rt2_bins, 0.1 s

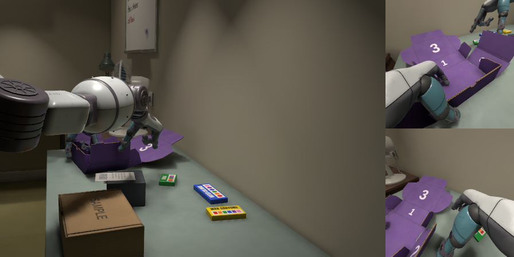R 724 -321 117, -1 48 -88, 100 -6 -5, 83, tips 21 -13 152, 21 125 154, 8 55 93. L 650 -14 27, -25 -32 -91, -89 44 9, 52, tips 22 -8 153, 22 -106 154, 8 -54 91. Base. Camera 10 -1364 416, 67 72 -18, 74 -67 4

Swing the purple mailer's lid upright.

0 139 124 124 141 134 131 77 128 128 128 128 128 128 128 128 128 128 128 128 128 128 128 148 128 128 128 128 128 128 128 128 128 128 128 128
